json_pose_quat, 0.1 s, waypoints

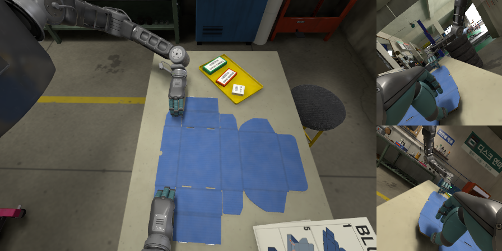R 497 -126 42, -7 41 -91, -17 89 42, 33, tips 14 21 124, 21 69 126, 4 69 125, -12 70 122. L 424 227 40, 9 -41 -91, -19 89 -42, 34, tips 14 -20 125, 21 -69 126, 4 -69 125, -12 -70 122. Base. Camera 603 -173 667, -15 48 -87, 97 26 -2
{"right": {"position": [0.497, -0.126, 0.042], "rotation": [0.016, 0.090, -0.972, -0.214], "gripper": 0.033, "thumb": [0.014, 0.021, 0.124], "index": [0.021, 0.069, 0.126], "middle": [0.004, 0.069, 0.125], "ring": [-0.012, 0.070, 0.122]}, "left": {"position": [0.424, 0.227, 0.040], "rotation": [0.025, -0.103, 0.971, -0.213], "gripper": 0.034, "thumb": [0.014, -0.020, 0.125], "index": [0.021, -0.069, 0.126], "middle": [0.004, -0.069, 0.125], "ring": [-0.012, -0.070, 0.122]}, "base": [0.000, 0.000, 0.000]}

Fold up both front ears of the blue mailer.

{"right": {"position": [0.492, -0.114, 0.061], "rotation": [0.018, 0.096, -0.971, -0.216], "gripper": 0.016, "thumb": [0.018, 0.041, 0.119]}, "left": {"position": [0.425, 0.216, 0.059], "rotation": [0.024, -0.103, 0.971, -0.213], "gripper": 0.018, "thumb": [0.017, -0.044, 0.119]}}
